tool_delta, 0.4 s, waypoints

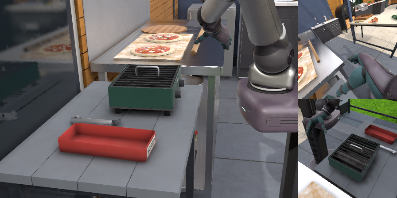R 235 294 1336, -30 65 70, 94 8 33, 96, tips 15 -12 123, 21 106 124, 4 106 125, -13 107 122, -28 104 102. Base. Camera 1345, -1 37 93, 100 4 0

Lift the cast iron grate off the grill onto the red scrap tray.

R500504498500500500500 B513498500
